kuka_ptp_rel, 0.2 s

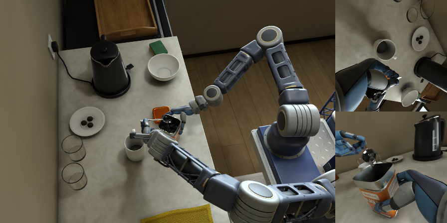R joints 99 83 67 134 -7 -20 -13, 627 -282 54, 53 71 -46, 80 -60 -1, 71, tips 13 -1 105, 18 84 106, 4 81 105, -10 79 102. L joints 13 57 62 87 -20 28 123, 735 -248 182, 4 -99 -12, -17 -13 98, 0, tips 12 -33 104, 20 -41 105, 6 -44 106, -8 -36 47. Torso joints 577. Camera 769 359 1178, -11 -54 -84, -98 18 1

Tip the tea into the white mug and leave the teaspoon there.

R: GRIP(55.4)
